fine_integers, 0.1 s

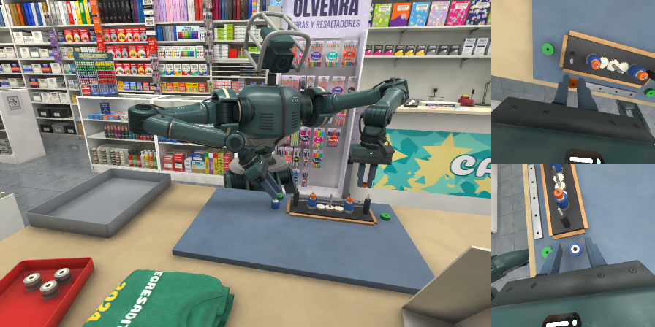R 375 -134 78, 34 54 -77, 85 -53 0, 44. L 486 120 120, 0 0 -100, -53 -85 0, 17. Base. Camera 1043 -482 454, -88 32 -35, 34 94 1
37530,-13393,7815,-23399,-13012,-8565,4363,48595,11957,11981,-30168,8619,15,1678,0,0,0

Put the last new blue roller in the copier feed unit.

37520,-13441,5800,-23388,-13006,-8567,4544,48601,11943,11980,-30162,8616,25,0,2,7,0
